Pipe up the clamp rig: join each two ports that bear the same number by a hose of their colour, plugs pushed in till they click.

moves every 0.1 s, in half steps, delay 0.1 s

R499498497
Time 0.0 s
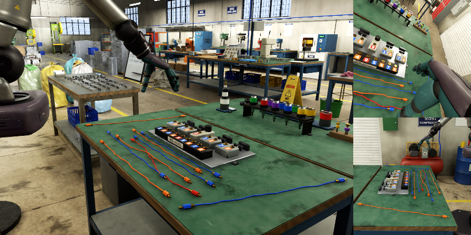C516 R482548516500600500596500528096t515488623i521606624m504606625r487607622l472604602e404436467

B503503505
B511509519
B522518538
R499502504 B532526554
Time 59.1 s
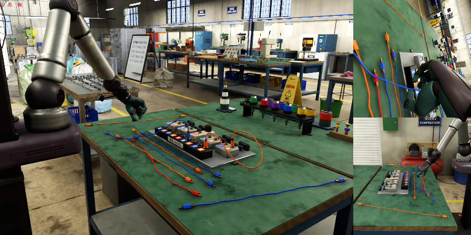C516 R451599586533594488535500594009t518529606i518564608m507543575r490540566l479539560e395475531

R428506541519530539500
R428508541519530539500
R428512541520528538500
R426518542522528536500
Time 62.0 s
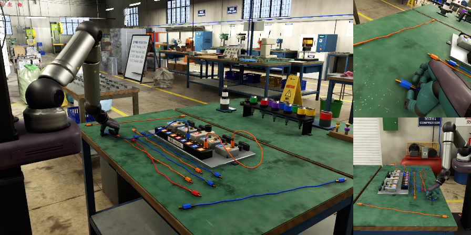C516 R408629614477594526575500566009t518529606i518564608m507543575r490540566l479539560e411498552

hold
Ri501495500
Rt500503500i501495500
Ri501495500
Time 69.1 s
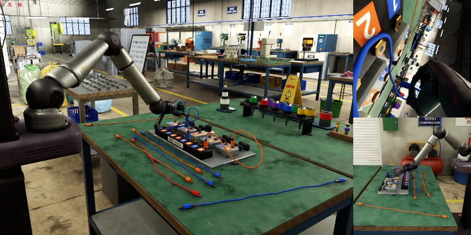C516 R515600614591534525474500597000t516537606i519553608m507546562r489544555l478542550e430509550

R500522500
R499516498
R499510498
R499506496498500507500
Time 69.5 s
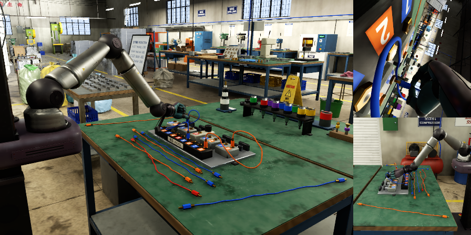C516 R515604614591534524474500597000t516537606i519553608m507546562r489544555l478542550e431511551

R496504493496500514500
R494502489495500519500
R494502487493500524500t503515492i503486491m500499501r500500501l500499501
R494504487493500524500t504517490i504484489
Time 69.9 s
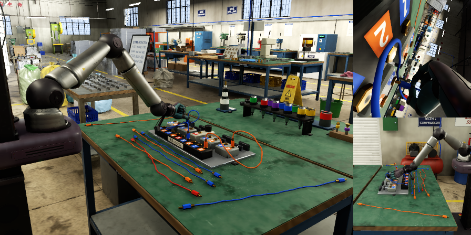C516 R515605614588540524474500596000t516537607i519553608m507546562r489544555l478542550e432509549

R494506487492500525500t504520488i504482487
R493506485492500525500t505522485i505480484
R493508485492500525500t505524483i506478482
R493508485t505526481i506476480
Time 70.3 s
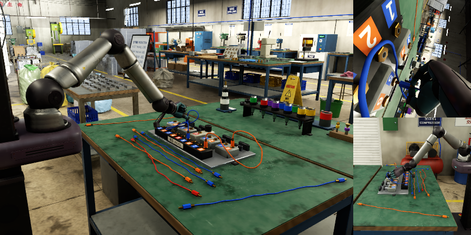C516 R514605613583551523474500596000t517537607i519553609m507545563r489543556l478541551e436505544

Ri506476479
hold
R495508491498502504500i506475478
hold
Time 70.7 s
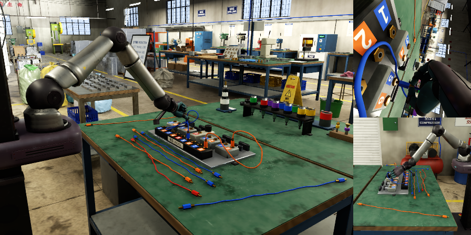C516 R514605612580556522474500596000t517537607i519554609m507545563r489543556l478541551e437504543

hold
R492512491t505527479i507474477
R490518488i507474476
R491522486t505527478
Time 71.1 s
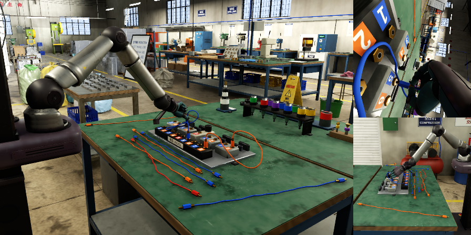C516 R514605612580556522474499597000t517537607i519554609m507545563r489543556l478541551e437504543

R493528485
R494526487i507473476
R494530487
R493532488
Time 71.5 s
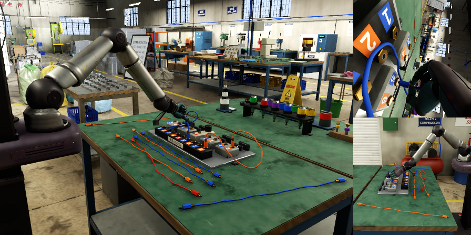C516 R513606611580556522474499597000t518538606i518555609m507545563r489543556l478541551e437505543

R491532489
R493534488
R497528490
hold
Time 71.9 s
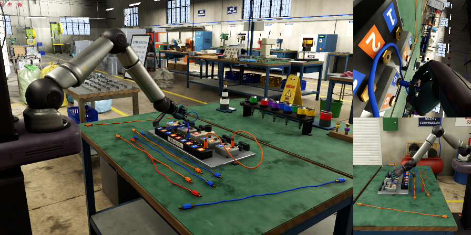C516 R513607611580556522474499597000t518539606i518556609m507545563r489543556l478541551e437505543

R496528493
hold
hold
hold
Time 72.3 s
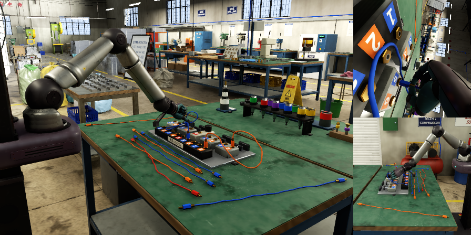C516 R513607611580556522474499597000t518539606i518556609m507545563r489543556l478541551e438506543

R494520492t504525481i507473478
R493514495t503518488i505479484m500500503r500499502l501500501
R493508498t501504496i502494494m499499506r500499503l501498505
R492502499t500493500i500507498m499499510r500498508
R492500499t500490501i499509499r500498507l501498507
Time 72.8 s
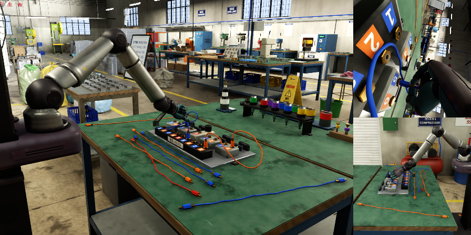C516 R513607611579557521475500597000t518537605i519557607m506544569r490542560l478540555e437505543

Rt500490502i499510500m500500505
Ri499505501m500500502r500499503
Rt500499500i500501500
Ri500499500m500500501
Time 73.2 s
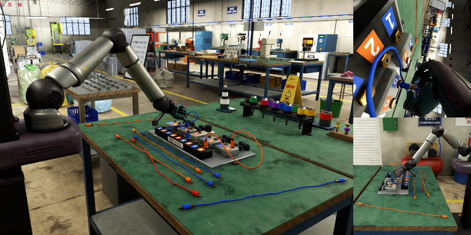C516 R512607612579557521475500597011t518529607i518565608m506543574r490540566l479539559e437505543

Rt500502499
R497496497i500499500
R484486493
R470472488
R460456486
R456442484
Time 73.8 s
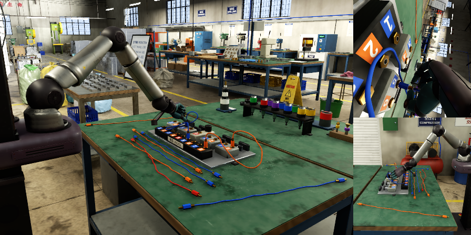C516 R510605611579557521474500597009t518530606i518565608m506543574r490540566l479539559e434501543

R452420485
R443402484500502503500
R431398482499508511500
R420412481496516521500
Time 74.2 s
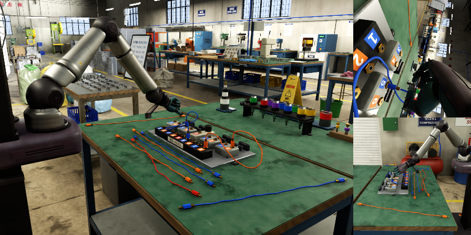C516 R502593609579558521475500597009t518530606i518565608m506543574r490540566l479539559e426489537

R417446480494524531500
R419480483492528538500
R425506487495532541500
R429518489496532542500
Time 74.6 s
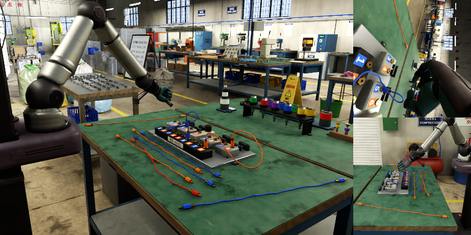C516 R491585606573568512485500599009t518530606i518565608m506543574r490540566l479539559e419482532

R429524489499534542500
R430524487500534544500
R427526487501534543500
R430526487504532543500
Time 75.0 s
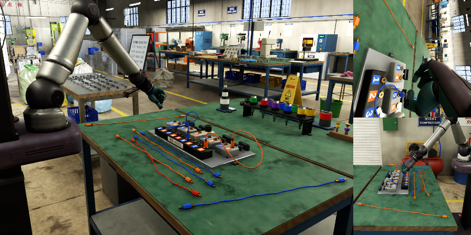C516 R478590604554584498505500600009t518530606i518565608m506543574r490540566l479539559e413479532

R430526487506532542500
R430524487507532543500
R429524486509532542500
R429524486510532541500
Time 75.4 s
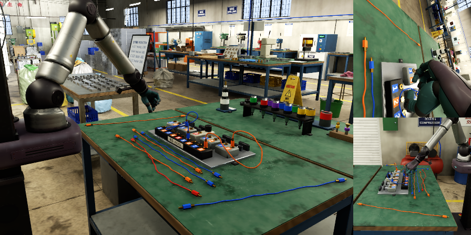C516 R467594603533594493522500598009t518530606i518565608m506543574r490540566l479539559e413478531

R429526486513532541500
R429528486514534540500
R430530487517534540500
R429532486519534539500
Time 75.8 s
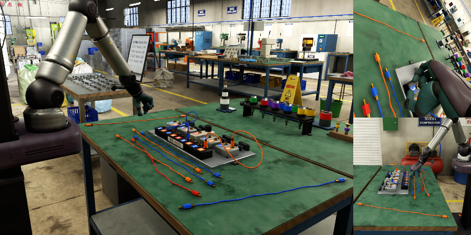C516 R455599601511599496539500592009t518530606i518565608m506543574r490540566l479539559e414478529

R430534485520532538500
R430536485522532536500
R430538485522532536500
R429542486524532535500
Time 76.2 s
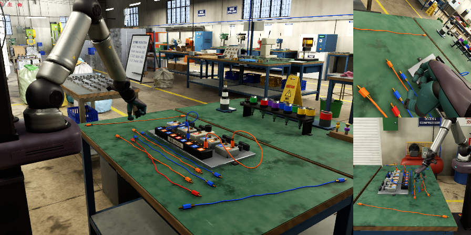C516 R445604600493600505553499585009t518530606i518565608m506543574r490540566l479539559e419478528

R429548486525534534500
R432556486527532533500
R444566489523526525500
R461570490517518517500
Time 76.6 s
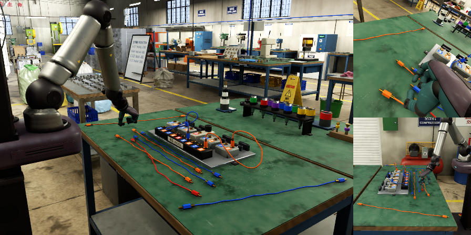C516 R432612599476594523569500573009t518530606i518565608m506543574r490540566l479539559e431486529

R477554493510510510500
hold
R495512497
hold
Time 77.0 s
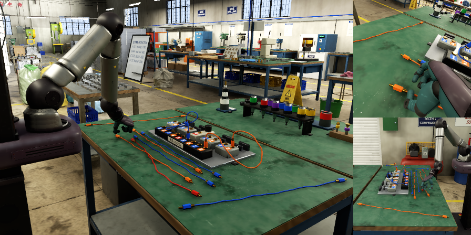C516 R428620598472591530573500568009t518530606i518565608m506543574r490540566l479539559e437492532

hold
hold
R494512505500498500500
R488526510
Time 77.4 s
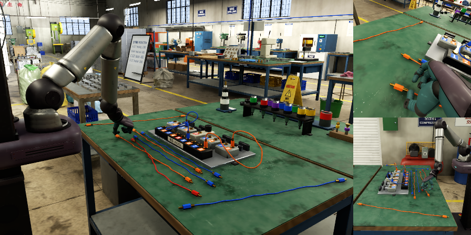C516 R428621599472591530573500568009t518530606i518565608m506543574r490540566l479539559e437493533

R484536515
R486536514500498500500
R491532508
R494528502
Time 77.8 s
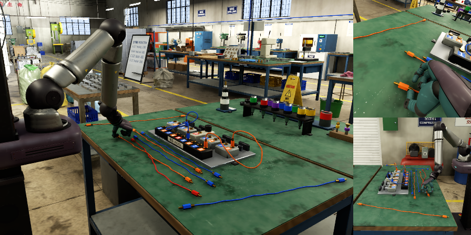C516 R425626601472591529572500569009t518530606i518565608m506543574r490540566l479539559e438498537

R497520500
hold
hold
hold
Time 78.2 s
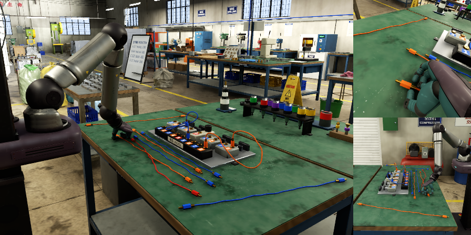C516 R425629601472591529572500570009t518530606i518564607m506543574r490540566l479539559e439500538

Rt499504501i500495501
hold
Ri500495500
Rt500502500i501495500
Rt500502500i501495500
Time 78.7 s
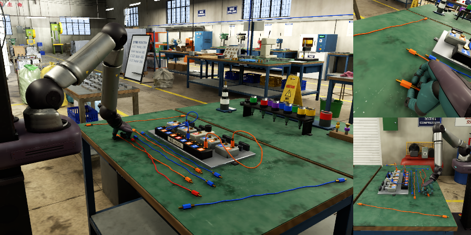C516 R425628601472591529572500570003t518533606i518560608m506543574r490540566l479539559e439500539

Rt500502500i501495500
Rt500500499i500499499m500500499
Rt500501498i500499498m500500497r500500497l500501498
Rl501500497
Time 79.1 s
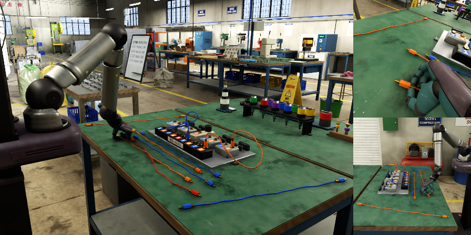C516 R425629601472591529572500570001t518534606i519556608m506543574r490540566l479539559e439501539

Rt500503499i500497499m500500497r500500497l501500497
Rm500500497r500500497l501501498
Rm500500497l501501498
Rm500500497r500500497l500500498
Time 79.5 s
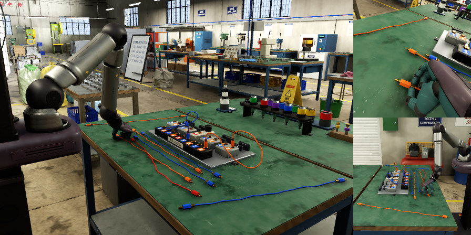C516 R425629601472591529572500570000t518535605i519556607m506544570r490540562l479540556e439501539

Rt500503499m500500497l500500498
hold
R500498497i501497499m500500497r500501498l500501498
R500492497
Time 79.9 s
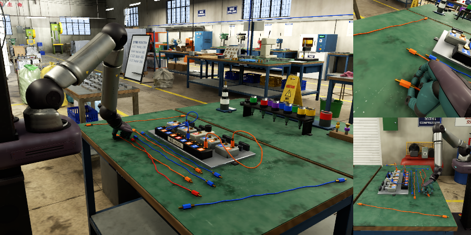C516 R425629601472591529572500570000t518535606i519556607m506544566r490540559l478540553e439501539

R499486496
R500480497i500497499m500501500r500502499l500501500
R499476496t500502500i500498500m500501501r500501500
R499474498m500500502r500501501l501500501
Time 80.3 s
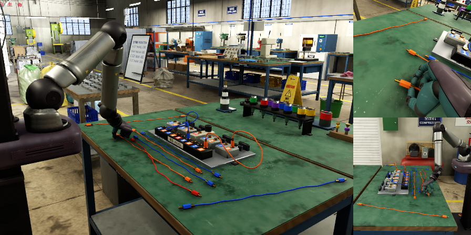C516 R425627601472591529572500569000t518535606i519556608m506544565r490542558l478541552e438498538

R499474498t500502499m500500502r500500502l501499502
Rt500503499i500497499m500500502
R500488497
R500494497
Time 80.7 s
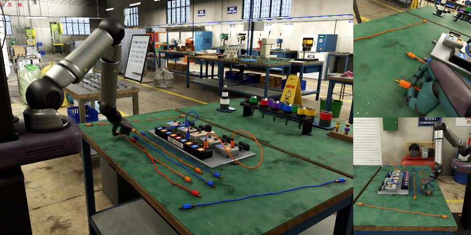C516 R425624601472591529572500570000t518535606i519556608m506544567r490542560l479540554e436496536

hold
hold
R509486498496492495500t500504498i501496498m500500501r500499501l500500501
R520474499490484488500t500508496i501493496
R534460501485476481500t501512494i502489494m500500499r500500499l500500499
